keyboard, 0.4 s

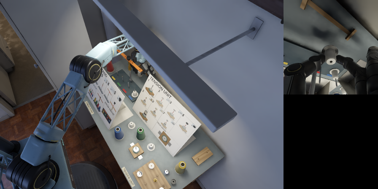R -37 1071 914, -1 97 -23, 90 -9 -42, 22, tips 0 -24 175, 30 102 174, 0 21 178, -30 104 172. Base. Camera 1982, -2 83 55, 100 2 0

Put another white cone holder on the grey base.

> a44 r50 w59 i9 q4 x15 ring 0 -6 3
